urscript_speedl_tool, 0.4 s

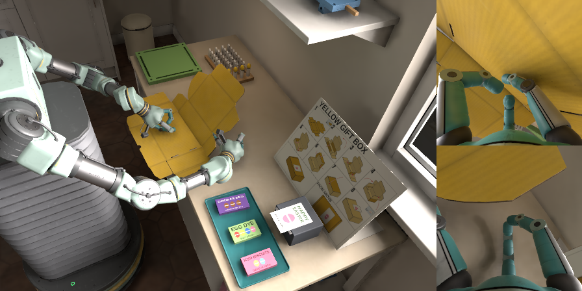R 104 993 937, 36 27 90, 93 -10 -34, 67, tips 0 -113 126, 6 0 143, -6 0 143. L -176 1028 1011, 62 78 9, -77 62 -11, 14, tips 0 -7 144, 16 -9 108, -16 -10 108. Base. Camera 1036, 1 74 67, 100 -2 0

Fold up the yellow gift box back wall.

speedl(in_tool([0.025, -0.016, -0.005, 0.11, -0.03, 0.13]), a=5) # right
rq_move(164) # right
set_thumb([0.000, 0.008, 0.005]) # right
set_index([0.000, 0.000, 0.000]) # right
set_middle([0.000, 0.000, 0.000]) # right
speedl(in_tool([0.002, -0.007, -0.013, 0.19, 0.00, 0.00]), a=5) # left
rq_move(204) # left
set_thumb([0.000, 0.004, -0.001]) # left
set_index([0.000, 0.000, 0.000]) # left
set_middle([0.000, 0.000, 0.000]) # left
set_base([0.000, 0.000, 0.000])
